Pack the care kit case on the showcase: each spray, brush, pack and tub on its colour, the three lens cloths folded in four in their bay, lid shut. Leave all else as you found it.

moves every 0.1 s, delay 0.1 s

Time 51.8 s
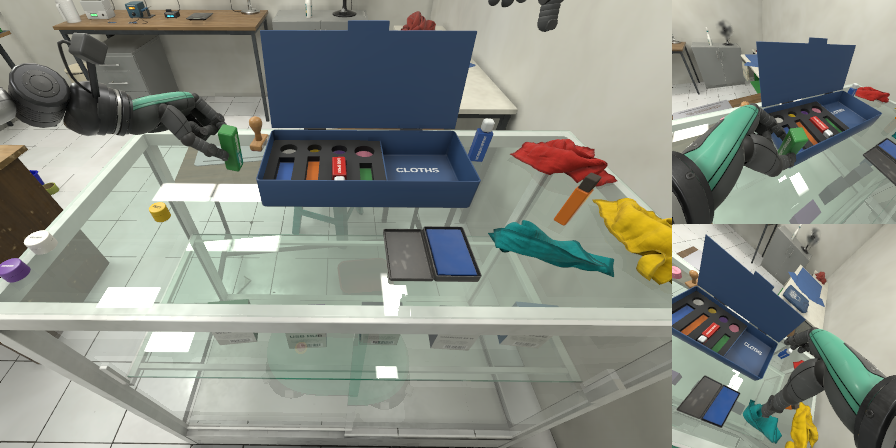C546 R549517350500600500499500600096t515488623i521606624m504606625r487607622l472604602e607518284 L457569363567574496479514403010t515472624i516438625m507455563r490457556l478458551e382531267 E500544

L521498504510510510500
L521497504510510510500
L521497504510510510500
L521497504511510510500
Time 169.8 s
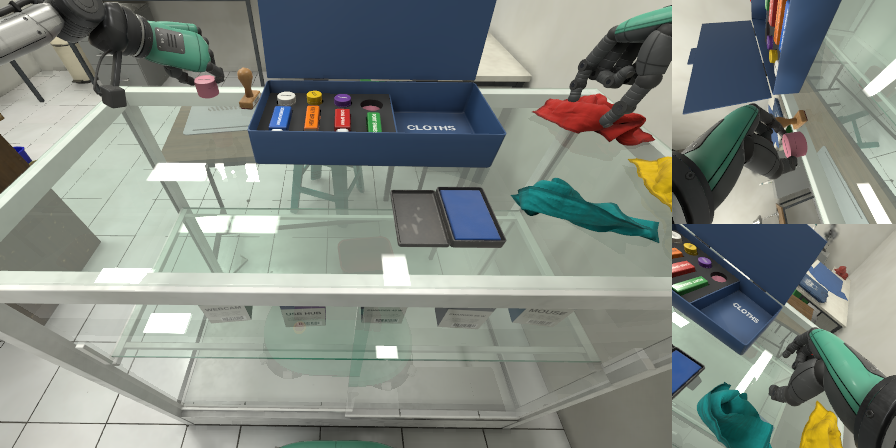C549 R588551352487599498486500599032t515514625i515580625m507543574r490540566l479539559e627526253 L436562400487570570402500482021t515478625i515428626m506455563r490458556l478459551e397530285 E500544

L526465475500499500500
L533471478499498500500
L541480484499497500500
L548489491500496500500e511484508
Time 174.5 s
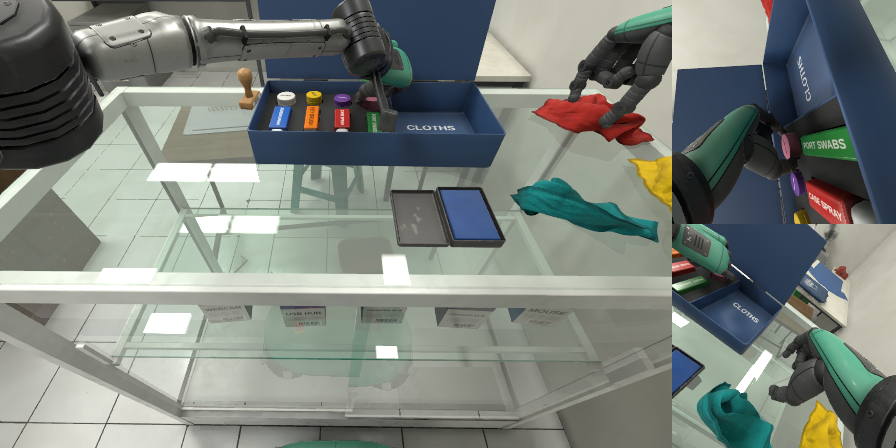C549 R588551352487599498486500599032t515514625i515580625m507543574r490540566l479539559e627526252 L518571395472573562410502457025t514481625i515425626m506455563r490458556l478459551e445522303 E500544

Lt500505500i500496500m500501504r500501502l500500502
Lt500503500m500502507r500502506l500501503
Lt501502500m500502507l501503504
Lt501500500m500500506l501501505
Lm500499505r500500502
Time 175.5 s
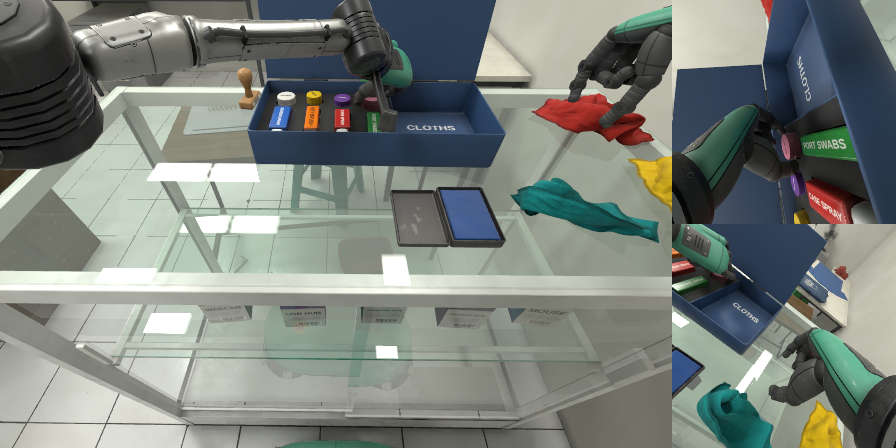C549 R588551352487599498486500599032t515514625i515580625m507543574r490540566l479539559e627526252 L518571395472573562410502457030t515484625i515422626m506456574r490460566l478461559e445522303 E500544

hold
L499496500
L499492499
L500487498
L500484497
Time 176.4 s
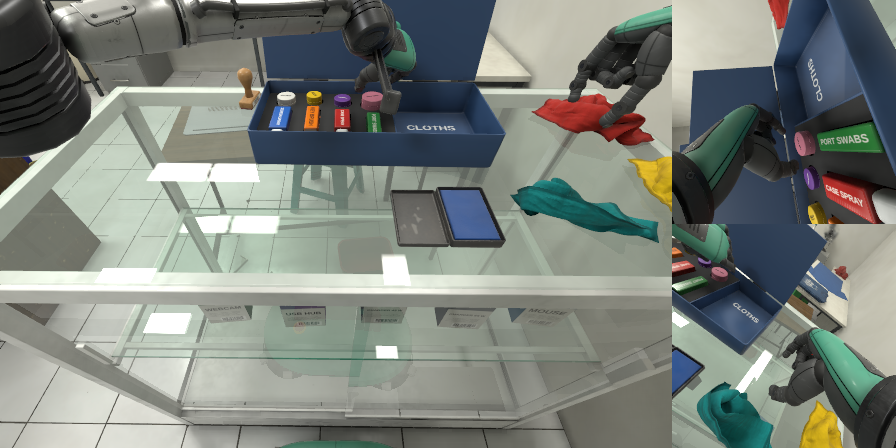C549 R588551352487599498486500599032t515514625i515580625m507543574r490540566l479539559e627526252 L518563394472573562410502457030t515484625i515422626m506456574r490460566l478461559e445519302 E500544

hold
R501500499500502501500t500506500i500494500 L497496497499499500500
R501499498499504501500i500490500 L495493494498498500500
R502499497499506501500i500495500 L492488492498497499500
R502499496498508500500t500505500i500495500 L490486490497497498500
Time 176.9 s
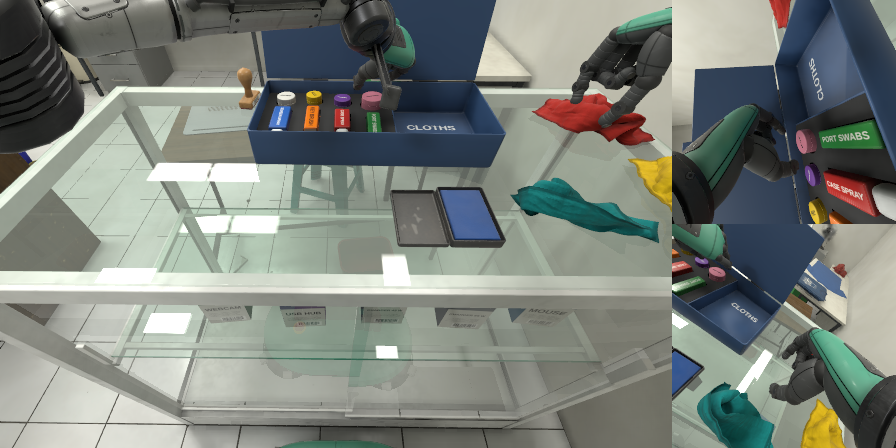C549 R588551352486599498489501599024t515519625i515573625m507543574r490540566l479539559e627526252 L517562393471574561411501455030t515484625i515422626m506456574r490460566l478461559e442517302 E500544

R503500494497511501500t500504500 L486482487496495498500
R504499494497513501500t500504500 L484478484495494498500
R505499493497515501500t501504499i501495499m500500499 L481476482494493497500e481483492
R505500493496516502500t500502500i500499500m499500500 L478475481493492496500e479484491
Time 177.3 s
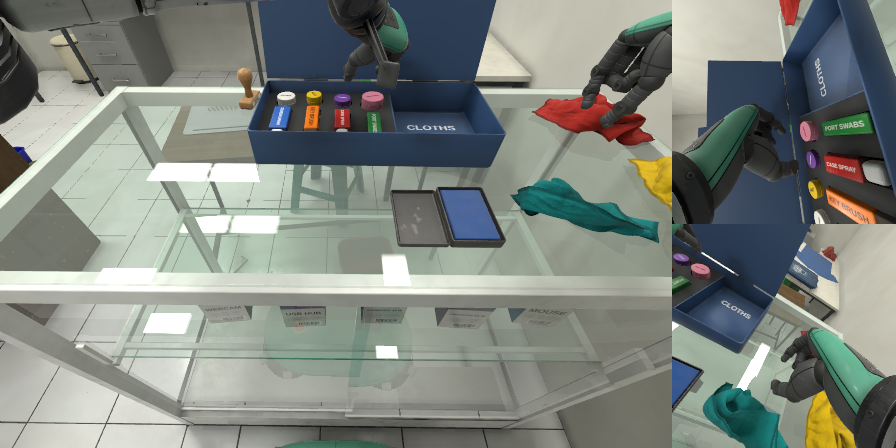C549 R590551349483599497509505599017t515524624i515569625m507543574r490540566l479539559e627526250 L510552386469579553415502448030t515484625i515422626m506456574r490460566l478461559e435512299 E500544

R505500492496517502500 L477480483493491494500e478488491
R506500492496517501500 L477485485493492492500e476494492
R506500492496517501500 L478491488493493491500e478496493
R505500493496517502500 L479494491493493490500e478500493
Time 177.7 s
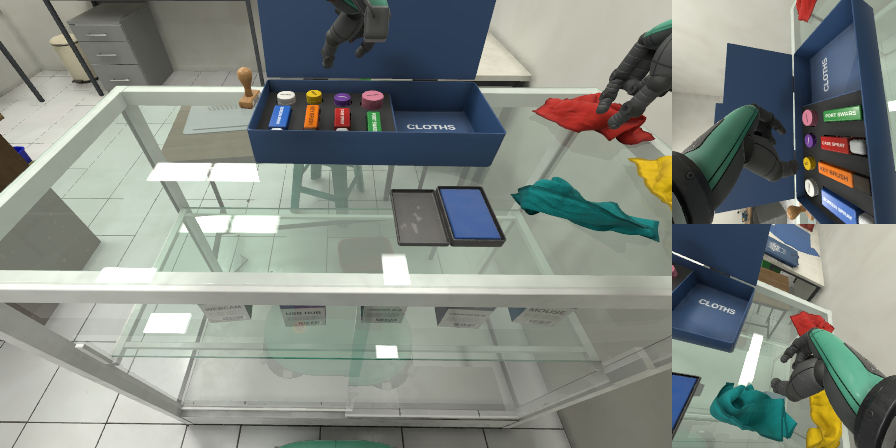C549 R592551346480598496531510595016t515525625i515569625m506543574r490540566l479539559e628526249 L501546379472586543421504439030t515484625i515422626m506456574r490460566l478461559e425508296 E500544

R505499493496517502500 L480498492494493490500
R505499493495517501500 L480500493494493490500
R506499492496517501500 L480499493494493490500
R506500492496517501500 L480499493494493490500
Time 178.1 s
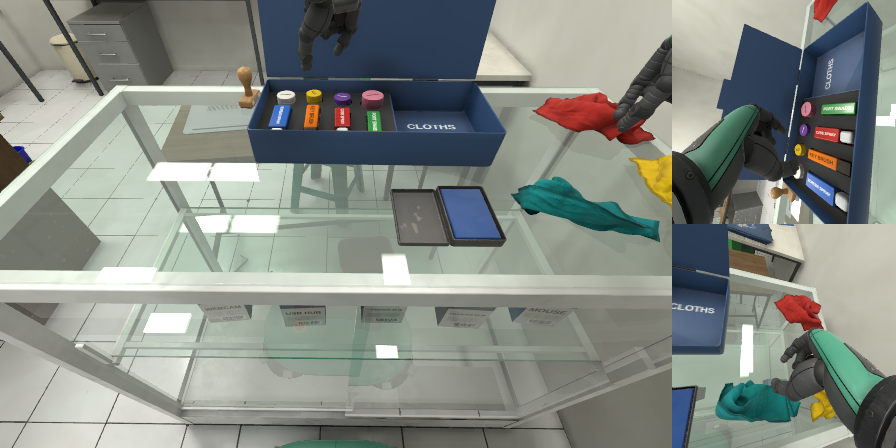C549 R594551343477597496553516583016t515525625i515569625m506543574r490540566l479539559e627526250 L493545376481593533429510431030t515484625i515422626m506456574r490460566l478461559e416510293 E500544

R506500492496517502500 L480499492494494489500
R505499492496517502500 L480499492494494489500
R505499492496517501500 L480500492494493490500
R505499493496517501500 L480500493494493490500
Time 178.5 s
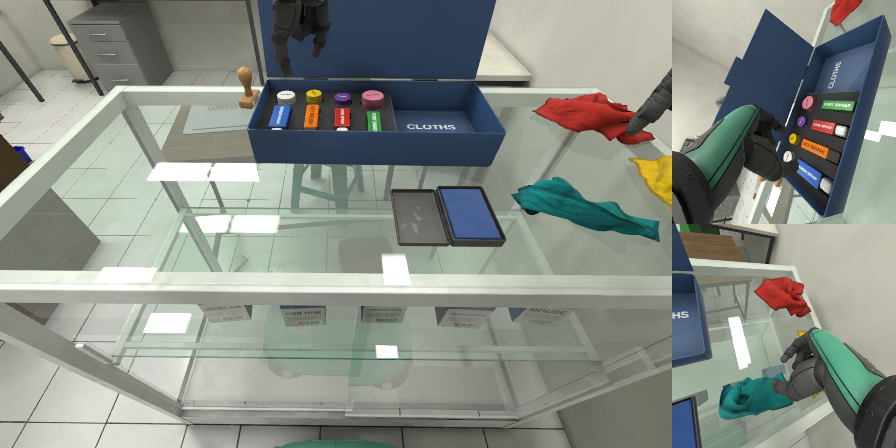C549 R597551340473596497572522566016t515525625i515569625m506543574r490540566l479539559e627525251 L485545372494597524438515423030t515484625i515422626m506456574r490460566l478461559e407513289 E500544

R506500493496517502500e499494503 L480499493495494490500e481505487
R506500492495517502500 L480499492495494490500e481505487
R505499491495517501500 L480499492494494490500e482506487
R505500492496517501500 L480500492494494489500e482507486
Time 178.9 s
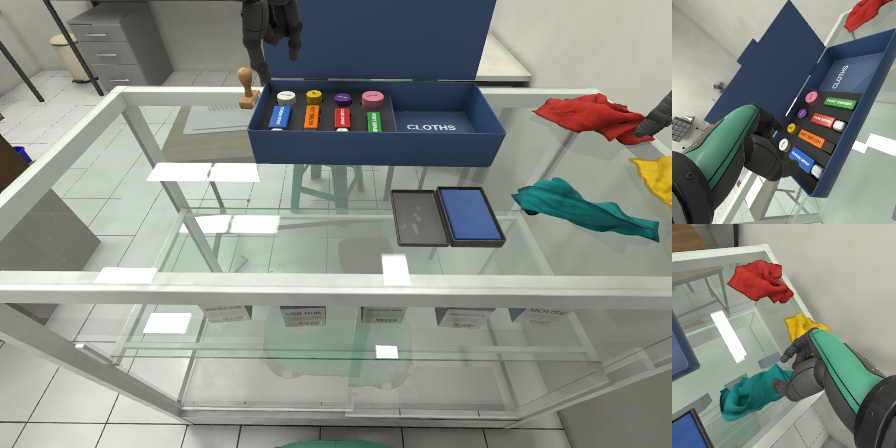C549 R599551337470595498585527545016t515525625i515569625m506543574r490540566l479539559e627523252 L477545368507598516448517416030t515484625i515422626m506456574r490460566l478461559e399516283 E500544

R506500493496517502500 L480500492494493489500
R506500492496517502500 L480500492494493490500
R505499492496517502500 L481500492494494490500
R505500492496517501500 L480500492494494489500
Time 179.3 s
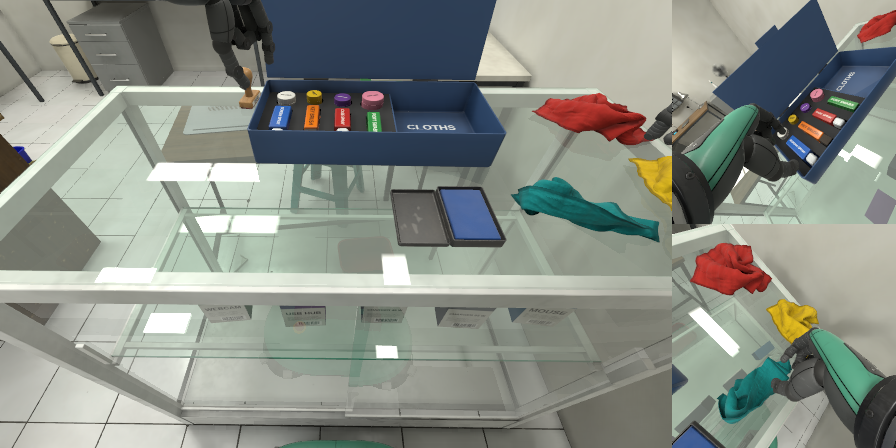C549 R602551334468595501593531520016t515525625i515569625m506543574r490540566l479539559e626523253 L470546365521597509459517410030t515484625i515422626m506456574r490460566l478461559e392519277 E500544

R505502492496517502500 L480500492494494490500
R505504491497517502500 L480500492494493490500
R505506491498518503500 L480500492495493490500
R504508490498518503500 L480500492495494489500
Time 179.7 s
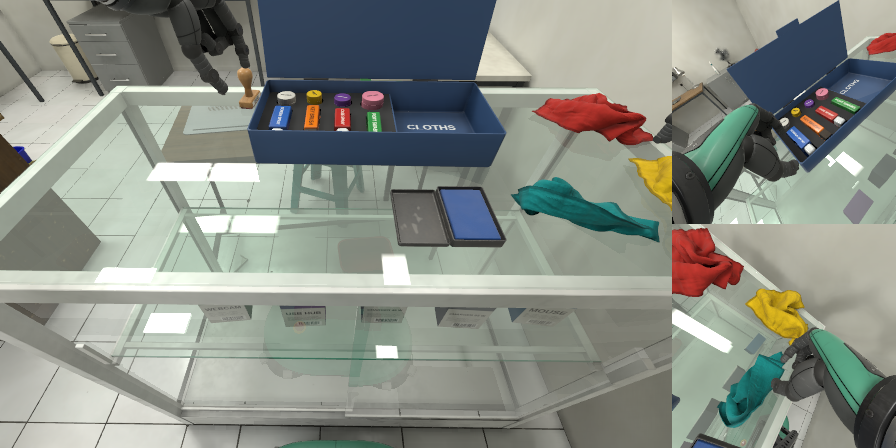C549 R604552330465594507593535491016t515525625i515569625m506543574r490540566l479539559e626523253 L461545361537593504472515405030t515484625i515422626m506456574r490460566l478461559e386523270 E500544

R504510490499517503500 L480501492494494489500
R503512490499517503500 L480501492494494490500
R503514490500517504500 L480500492494494490500
R503516489501517504500 L480500492494494490500
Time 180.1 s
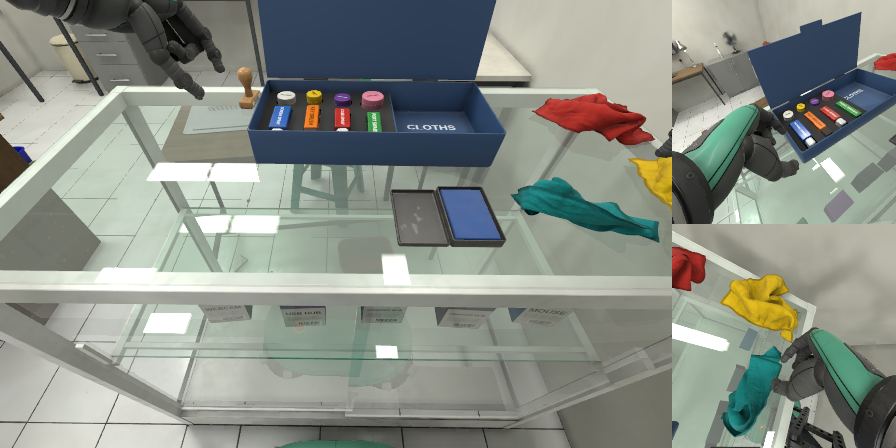C549 R605557326463592515586540468016t515525625i515569625m506543574r490540566l479539559e628526250 L453546357550586501483511402030t515484625i515422626m506456574r490460566l478461559e381526262 E500544

R503518489502517505500 L480501492494493490500
R502519489502517505500 L481501492495493490500
R501517490502515504500 L482500492495494490500
R501515491502514503500 L483500493495495491500
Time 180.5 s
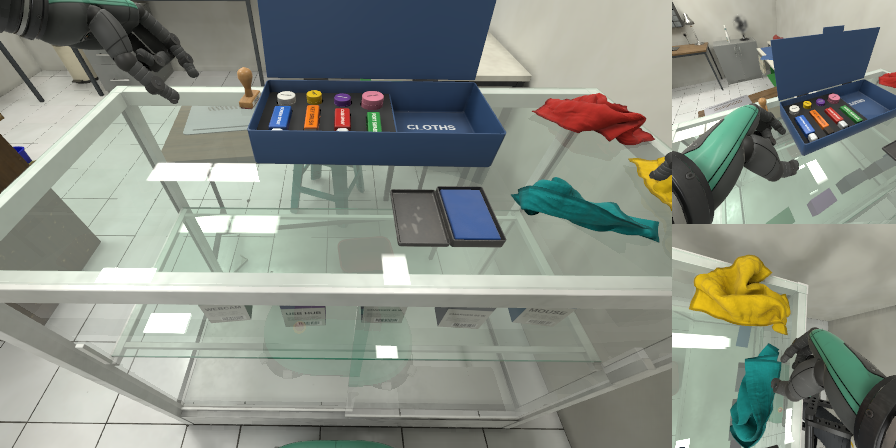C549 R606564323462589526575546452016t515525625i515569625m506543574r490540566l479539559e629530243 L446546354561579500493506400030t515484625i515422626m506456574r490460566l478461559e377529255 E500544

R501513492501512503500 L486501494496496493500
R501511493501509503500 L489501495497497494500
R501508495501507502500 L492500496498498495500
R501506497500505501500 L494500498498498497500
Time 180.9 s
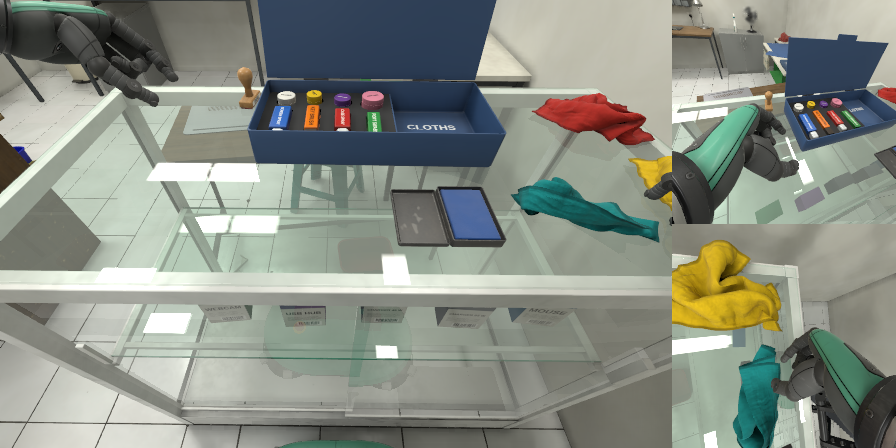C549 R607569320463587534564550442016t515525625i515569625m506543574r490540566l479539559e630532239 L441546351569572500499501400030t515484625i515422626m506456574r490460566l478461559e376530250 E500544

L497500499
hold
hold
hold
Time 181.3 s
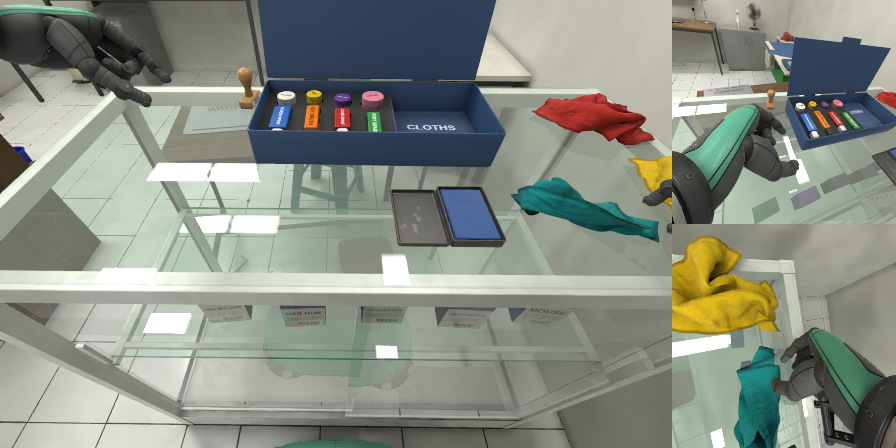C549 R607570320464587535562550439016t515525625i515569625m506543574r490540566l479539559e630532239 L440546351571571500500500400030t515484625i515422626m506456574r490460566l478461559e376530249 E500544

hold
hold
R500499499
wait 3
R501502499
R501505499
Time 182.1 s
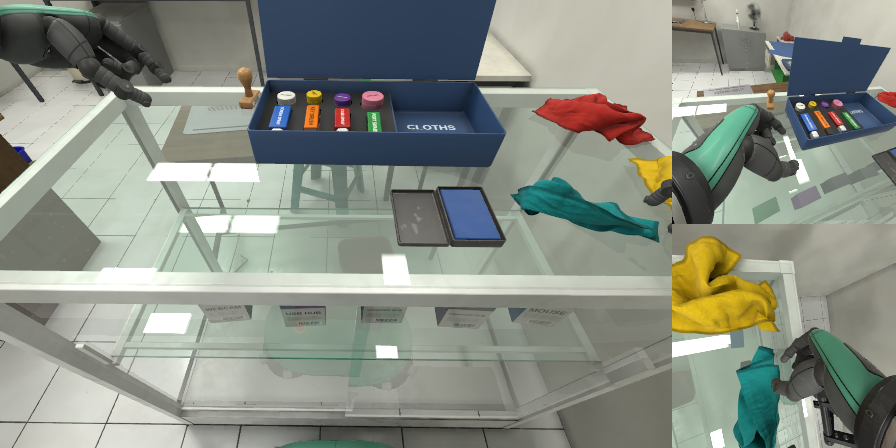C549 R607571319464587535562550439016t515525625i515569625m506543574r490540566l479539559e630533238 L440546351570571500500500400030t515484625i515422626m506456574r490460566l478461559e376530249 E500544

R500508499501501500500
R500510499
R499511499
R498511501
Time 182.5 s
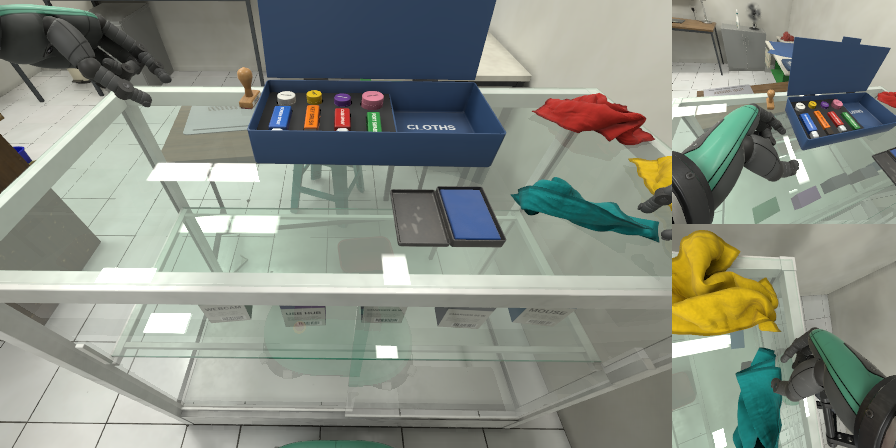C549 R607574319464586536561551439016t515525625i515569625m506543574r490540566l479539559e630533237 L440546351570571500500500400030t515484625i515422626m506456574r490460566l478461559e376530249 E500544

R496508504
R495504507
R495502507
R496501506
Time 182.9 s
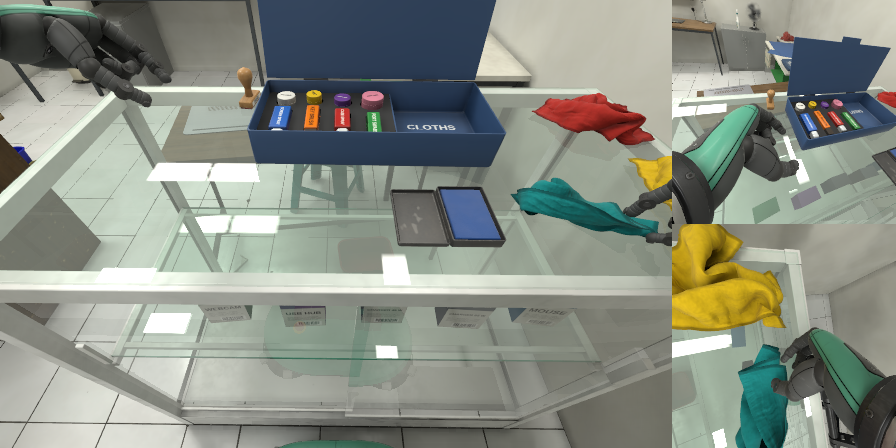C549 R605577322464586536561550439016t515525625i515569625m506543574r490540566l479539559e630533239 L440546351570571500500500400030t515484625i515422626m506456574r490460566l478461559e376530249 E500544

hold
hold
hold
R499496500
R497493500
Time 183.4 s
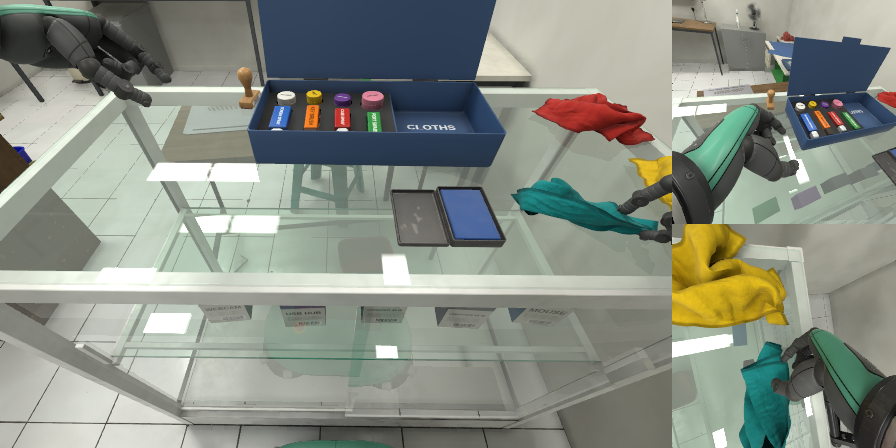C549 R605577322464586536561550439016t515525625i515569625m506543574r490540566l479539559e630532240 L440546351570571500500500400030t515484625i515422626m506456574r490460566l478461559e376530249 E500544

R498494500499500500500
hold
hold
hold
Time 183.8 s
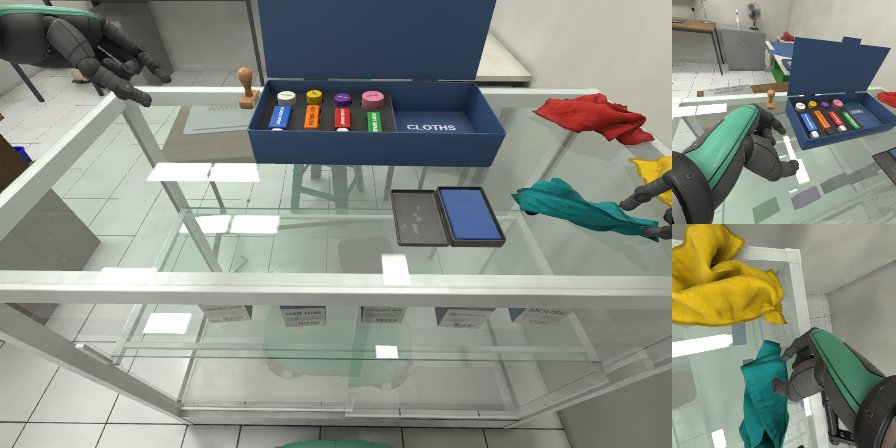C549 R604575322464587535561550439016t515525625i515569625m506543574r490540566l479539559e630532241 L440546351570571500500500400030t515484625i515422626m506456574r490460566l478461559e376530249 E500544

Rt500505500i500495500
hold
Rt500505500i500495500
Rt500505500i500495500
Rt500505500i500495500
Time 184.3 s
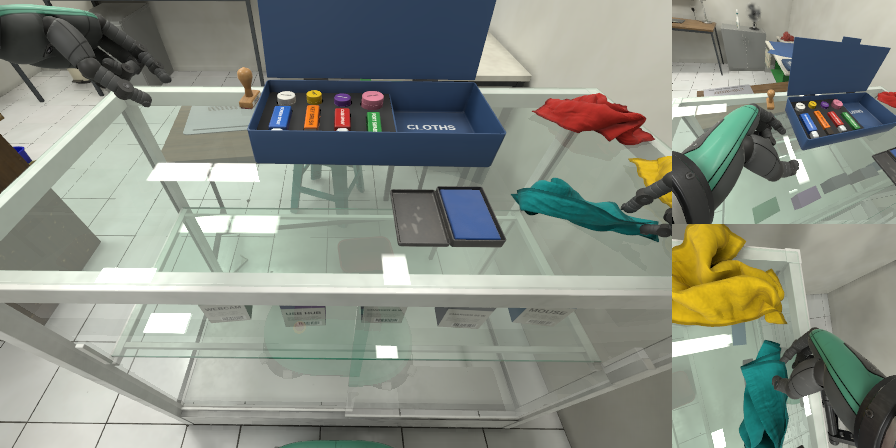C549 R604575322464587535561550439009t515530625i515564626m506543574r490540566l479539559e630532241 L440546351570571500500500400030t515484625i515422626m506456574r490460566l478461559e376530249 E500544

Rt500505500i501494500
Rt500505500i501494500
Rt500505500i501494500
Rt500505500i501494500
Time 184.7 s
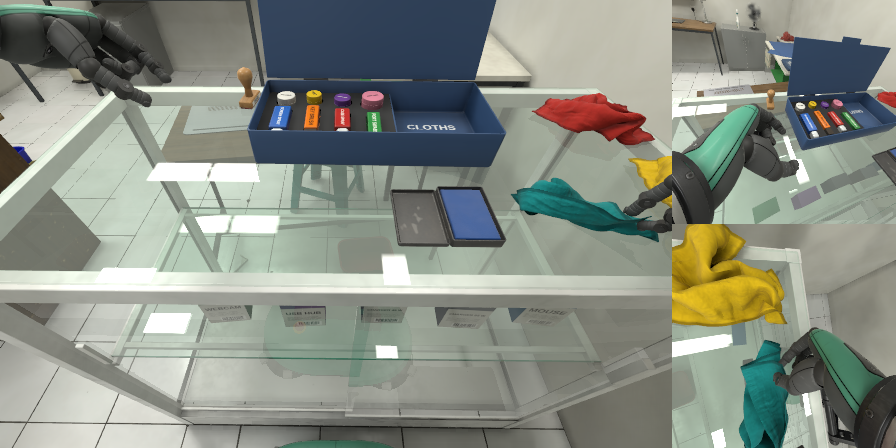C549 R604575322464587535561550439000t515537625i516556626m506543574r490540566l479539559e630532241 L440546351570571500500500400030t515484625i515422626m506456574r490460566l478461559e376530249 E500544

Rt500505500i501494500
Rt500506500i501494499
Rt500507499i501493498
Rt500508499
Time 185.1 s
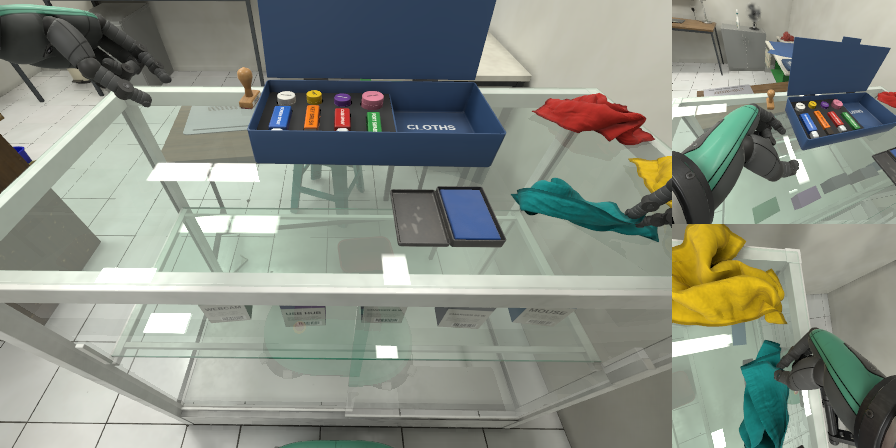C549 R604575322464587535561550439000t515539626i517553626m506543574r490540566l479539559e630532241 L440546351570571500500500400030t515484625i515422626m506456574r490460566l478461559e376530249 E500544

Rt500507497i500493498
Rt501514495i502486495m501500497r500501498l500500498
Rt502520492i503480492r500500497
Rt502522492i503480492m500500497l501500497
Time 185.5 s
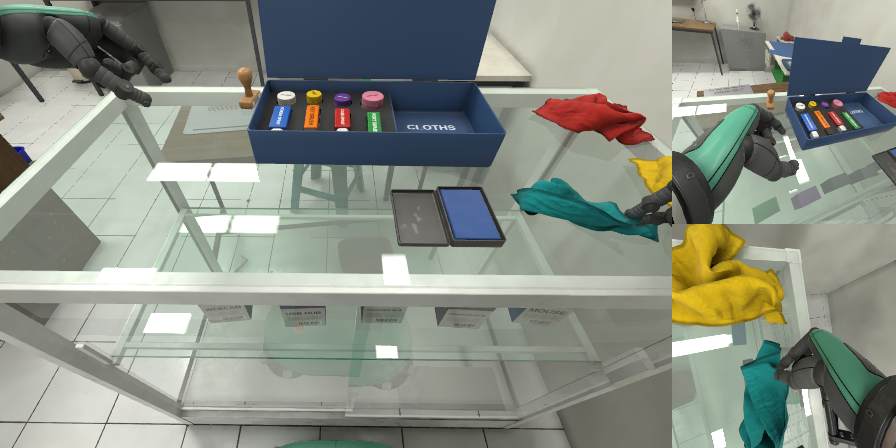C549 R604575322464587535561550439000t515539626i518551626m507543572r490540564l479539558e630532241 L440546351570571500500500400030t515484625i515422626m506456574r490460566l478461559e376530249 E500544

Rm500500497r500500497
R500499500t502523492m500500497r500500497l501501497
R499498501501499499500t502524492i502481492m500500497r500500497
R499496502501497498500m500500497r500500497l500500498
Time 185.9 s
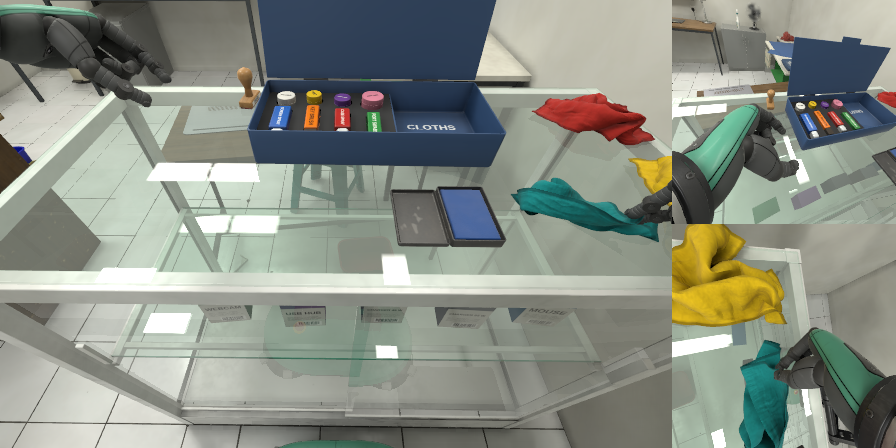C549 R604575322465587535562550440000t515540626i518550625m506543568r491540560l479540554e630532241 L440546351570571500500500400030t515484625i515422626m506456574r490460566l478461559e376530249 E500544

R499493503500496497500m500500497r500500497l500500498
R499491504500495496500m500500497l500500498
R499490505501493496500m500500497r499501498
R499489506501492495500m500501498l500501499
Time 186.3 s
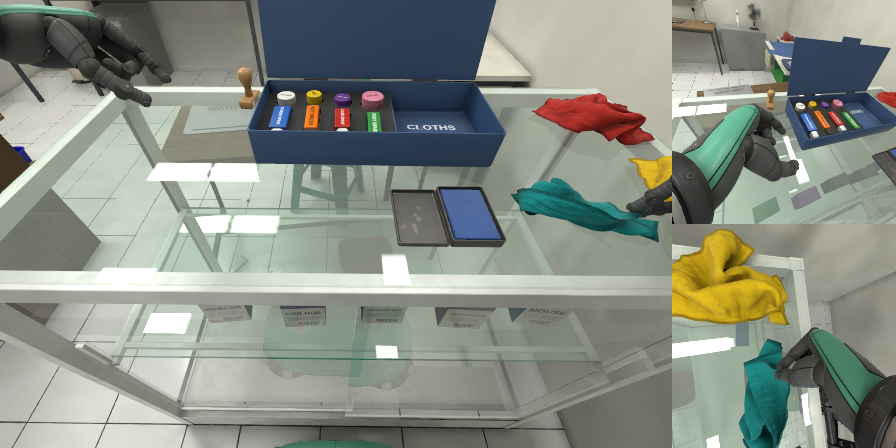C549 R604571324466588533570547446000t514540626i517550625m506544564r490541558l479540552e629531243 L440546351570571500500500400030t515484625i515422626m506456574r490460566l478461559e376530249 E500544

R499487507501490494500m500501498
R499484508502489493500m500501499r500501499l500501499
R499482508502488492500l500501499
R498481509502487492500r500501499e497492508
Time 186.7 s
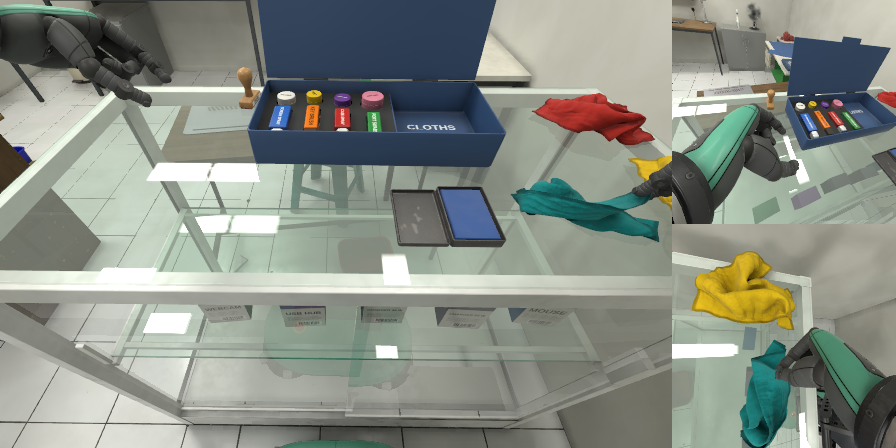C549 R603565327470591530581541458000t514540626i517550625m506545563r490541557l478541551e629529247 L440546351570571500500500400030t515484625i515422626m506456574r490460566l478461559e376530249 E500544

R498480509502487493500r500501499e497491505
R497478509504486494500r500502499
R497477509505486496500
R497475509505485497500
